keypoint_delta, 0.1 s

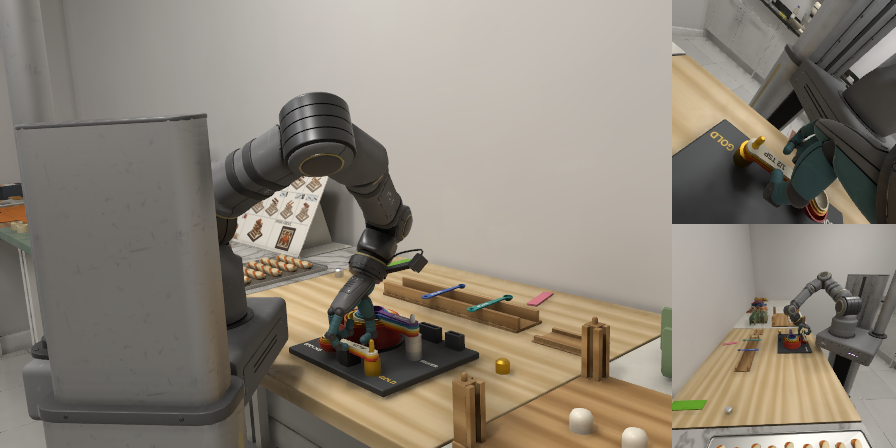R 5 398 1028, 6 99 -9, -83 0 -56, 14, tips 14 20 90, 14 57 92, 6 37 59. Base. Camera 444, -1 19 98, 100 6 0

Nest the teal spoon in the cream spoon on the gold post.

R500495499496501498504501503t500501500i500500500m500500502 B500500500
